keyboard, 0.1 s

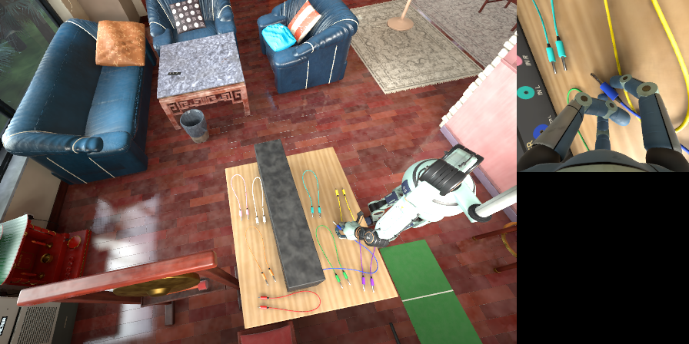R 315 1233 377, -37 80 48, 50 60 -62, 32, tips 0 29 102, 18 11 147, -19 11 147. Base. Camera 1254, -8 86 51, 100 9 0

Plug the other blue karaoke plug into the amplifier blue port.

> x7 index -8 -4 0 middle 5 -3 1
